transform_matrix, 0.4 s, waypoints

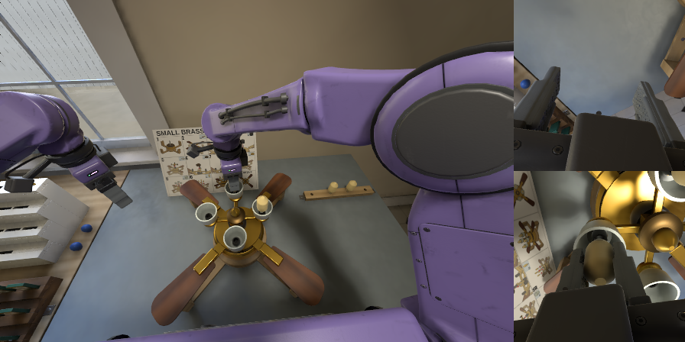R 460 37 255, 0 0 -100, -99 -16 0, 30. L 410 330 311, 0 0 -100, -70 -72 0, 81. Base. Camera 129 -6 672, 66 -6 -75, -9 -100 0
right matrix: 0.155 -0.988 0.002 0.460 -0.988 -0.155 0.002 0.037 -0.001 -0.002 -1.000 0.255; gripper: 0.030
left matrix: 0.719 -0.695 0.003 0.410 -0.695 -0.719 -0.002 0.330 0.004 -0.001 -1.000 0.311; gripper: 0.081
base: 0.000 0.000 0.000

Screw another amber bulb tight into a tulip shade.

right matrix: 0.200 -0.980 0.001 0.459 -0.980 -0.200 0.002 0.038 -0.002 -0.002 -1.000 0.255; gripper: 0.044
left matrix: 0.719 -0.695 0.004 0.410 -0.695 -0.719 -0.001 0.329 0.004 -0.002 -1.000 0.311
